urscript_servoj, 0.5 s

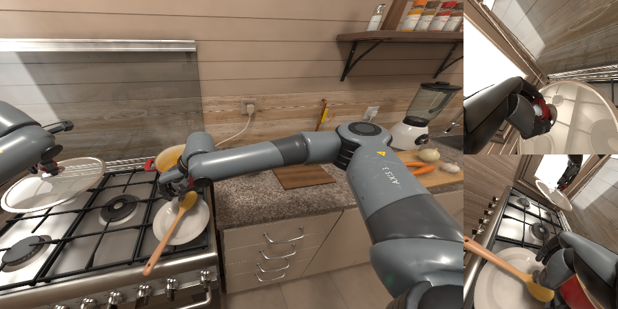R joints 88 53 -81 118 77 -47 31, 515 67 116, -1 1 -100, 51 86 0, 20, tips 17 30 122, 25 64 123, 6 68 124, -15 70 121. L joints 53 77 -40 101 47 -90 74, 646 427 216, 8 9 -99, -71 -69 -12, 28, tips 17 -22 123, 26 -69 124, 6 -64 123, -14 -62 121. Torso joints 645. Base. Head -15 34. Camera 137 -22 518, 80 -22 -56, -26 -97 0
servoj([1.5361, 0.9255, -1.4186, 2.0538, 1.3416, -0.8140, 0.5474]) # right
rq_move(203) # right
set_thumb([0.017, 0.030, 0.122]) # right
set_index([0.025, 0.064, 0.123]) # right
set_middle([0.006, 0.068, 0.124]) # right
set_ring([-0.015, 0.070, 0.121]) # right
servoj([0.9326, 1.3418, -0.6921, 1.7571, 0.8221, -1.5701, 1.2951]) # left
rq_move(181) # left
set_thumb([0.017, -0.022, 0.123]) # left
set_index([0.026, -0.069, 0.124]) # left
set_middle([0.006, -0.064, 0.123]) # left
set_ring([-0.014, -0.062, 0.121]) # left
set_torso([0.645])
set_base([0.000, 0.000, 0.0000])
set_head([-0.2630, 0.5947])

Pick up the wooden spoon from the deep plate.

servoj([1.4695, 0.8927, -1.4582, 2.1658, 1.1999, -0.7843, 0.6043]) # right
rq_move(177) # right
set_thumb([0.017, 0.023, 0.123]) # right
set_index([0.025, 0.069, 0.125]) # right
set_middle([0.006, 0.070, 0.125]) # right
servoj([0.9347, 1.3434, -0.6894, 1.7606, 0.8234, -1.5742, 1.2954]) # left
rq_move(220) # left
set_thumb([0.019, -0.047, 0.117]) # left
set_index([0.025, -0.052, 0.120]) # left
set_middle([0.006, -0.053, 0.119]) # left
set_base([0.000, 0.000, -0.0001])
set_head([-0.2613, 0.5947])
